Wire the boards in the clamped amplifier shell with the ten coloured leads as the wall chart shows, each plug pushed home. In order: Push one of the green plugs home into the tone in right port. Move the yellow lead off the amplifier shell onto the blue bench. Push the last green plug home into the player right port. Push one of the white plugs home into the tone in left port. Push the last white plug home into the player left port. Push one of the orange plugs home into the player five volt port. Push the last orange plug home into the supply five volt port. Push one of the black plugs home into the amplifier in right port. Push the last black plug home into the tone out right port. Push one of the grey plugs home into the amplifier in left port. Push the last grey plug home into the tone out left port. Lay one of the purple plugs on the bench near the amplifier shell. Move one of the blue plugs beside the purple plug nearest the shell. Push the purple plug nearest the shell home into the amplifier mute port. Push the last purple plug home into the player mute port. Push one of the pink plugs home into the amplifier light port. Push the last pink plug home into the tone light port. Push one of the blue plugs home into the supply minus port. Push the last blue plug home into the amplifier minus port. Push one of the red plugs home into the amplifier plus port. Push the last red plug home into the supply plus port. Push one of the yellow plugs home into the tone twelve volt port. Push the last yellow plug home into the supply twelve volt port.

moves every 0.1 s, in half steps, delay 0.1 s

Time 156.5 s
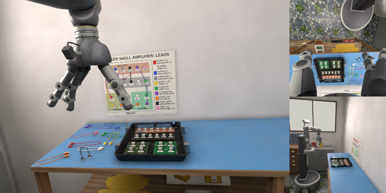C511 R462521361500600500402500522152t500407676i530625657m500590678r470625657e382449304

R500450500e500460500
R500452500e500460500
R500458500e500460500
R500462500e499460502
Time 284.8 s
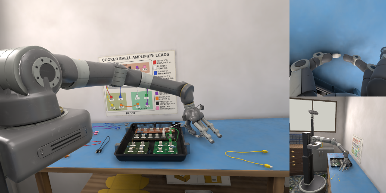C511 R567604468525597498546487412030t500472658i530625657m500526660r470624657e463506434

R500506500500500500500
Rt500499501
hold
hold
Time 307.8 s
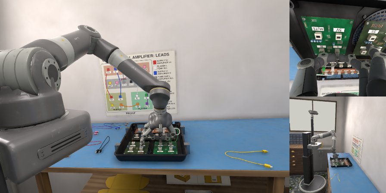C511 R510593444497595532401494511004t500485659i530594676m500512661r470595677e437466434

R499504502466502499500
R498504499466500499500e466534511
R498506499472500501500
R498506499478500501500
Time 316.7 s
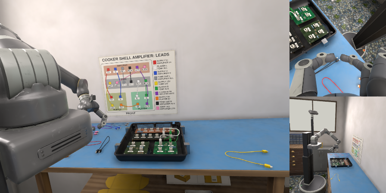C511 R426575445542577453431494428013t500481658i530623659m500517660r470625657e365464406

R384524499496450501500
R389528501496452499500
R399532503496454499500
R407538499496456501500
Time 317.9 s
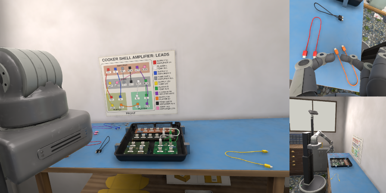C511 R376596446567574494505488401013t500481658i530623659m500517660r470625657e340480375

hold
hold
R504504499
R508510501
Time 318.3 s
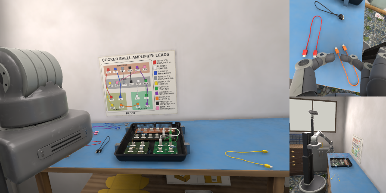C511 R376597446566575495505489401013t500481658i530623659m500517660r470625657e340481374

R515516501
R519520500500502500500
R520524498
R517524500
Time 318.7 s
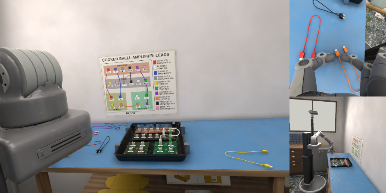C511 R379601446566575494504489401013t500481658i530623659m500517660r470625657e340483376

R511518500
R506514500
R504510499
hold
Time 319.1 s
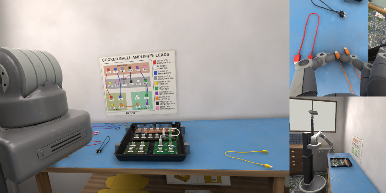C511 R382605446566575494504489401013t500481658i530623659m500517660r470625657e340486377

R500502500
hold
hold
Rt500505500i500502498
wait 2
Rt500499500m500499500
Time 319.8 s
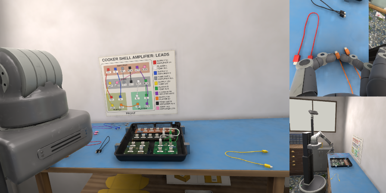C511 R382605446566575495505489401010t500483658i530622659m500517660r470625657e340486377

Rt500500499i500501499m500495498r500499501
Rt500501499i500499501r500496503
Rt500502499i500497503m500495498r500494505
Ri500495504m500497499r500493506
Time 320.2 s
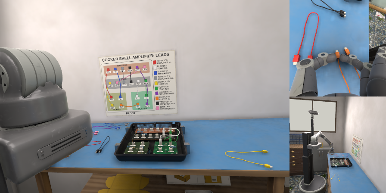C511 R382605446566575495505489401007t500484657i530621660m500514659r470623658e340487377

R500498500i500494504r500492506
R500494500t500502499i500495504r500492506
R500484500i500493505r500493505
R502472501t500502499i500493505r500493505
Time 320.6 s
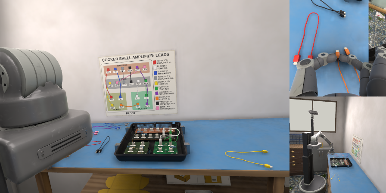C511 R382605446566575495505489401006t500485658i530615665m500514659r470614665e340486377

R503468499i500497502r500494504
R501472498i500498501
R500482500i500498501
Rr500498501
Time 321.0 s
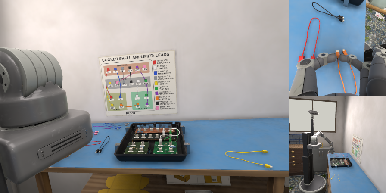C511 R382598446566575495505489401005t500485658i530610669m500514659r470608670e340481375

Ri500497502
Ri500497502r500498501
Rr500498501
R500502500499502502500t500504498m500495498r500497501
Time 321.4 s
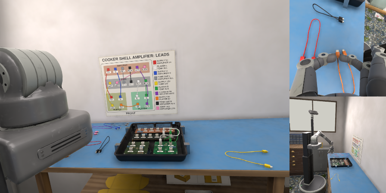C511 R382598446566575495505489401005t500485658i530606671m500514659r470605671e340481375

R499506502498502506500i500497501m500494498r500496502
R497512503497500508500t500505498i500497502r500494503
R497518501499500508500i500496502r500494503
R498520499500500506500t500505497i500495502m500493497r500494503
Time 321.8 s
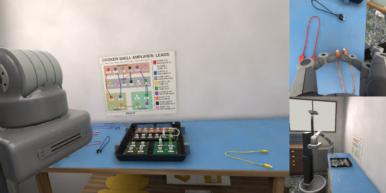C511 R381600446563577493504488401005t500485658i530603673m500514660r470600674e341480377

R498520499501500504500i500497501
R498516499t500505497i500497501
R498514499501500503500t500506496i500496502m500491495
Rt500507496m500489494
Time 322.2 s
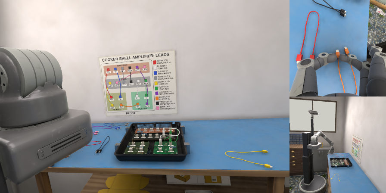C511 R381603447561579492505486401005t500486658i530598675m500514660r470598674e341481379

R499510497t500508495m500487493r500496502
Rt500509494m500486492
Rt500510494m500484491
Rt500511493
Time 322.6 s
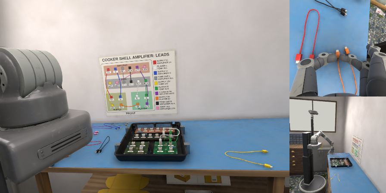C511 R381603447560579491505485401005t500486658i530595676m500514660r470599674e342481380

R500500500500500500500m500483490
hold
hold
hold
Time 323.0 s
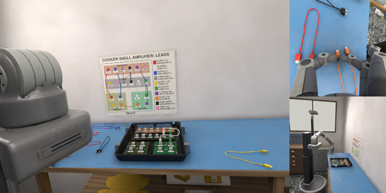C511 R381603447560579490506483402005t500486658i530595676m500514660r470597675e342481381

hold
hold
R500500500500500500500
hold
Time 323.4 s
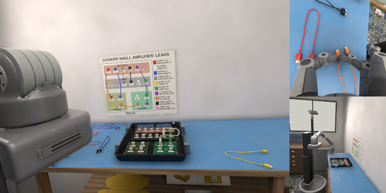C511 R381603447560579490506483402005t500486658i530595676m500514660r470597675e342481381

hold
hold
Rt500510494m500485492
Rt500505498m500493497r500499500
Rt500499500m500501500r500501500
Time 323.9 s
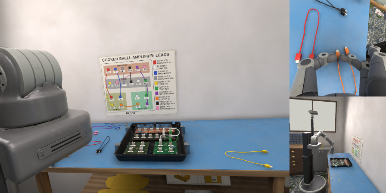C511 R381603447560579490506483402005t500486658i530595676m500514660r470596676e342481381

Rt500498500m500502500r500500501
Rt500496500m500503500r500499500
Rr500499500
Rr500500499
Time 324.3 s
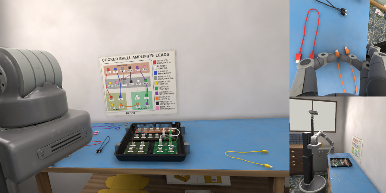C511 R381603447560579490506483402008t500484658i530595676m500515660r470598676e342481381

Rr500499500
hold
Rr500498501
hold
R500498500504500499500
R501496498509502499500r500498502
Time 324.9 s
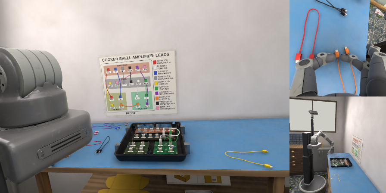C511 R381603447560579490506484402011t500482658i530595676m500516660r470597675e342481381

R501486498507502498500
R501474498r500497502
R500472500t500499500i500505497r500504498
R501478498i500517491r500514492
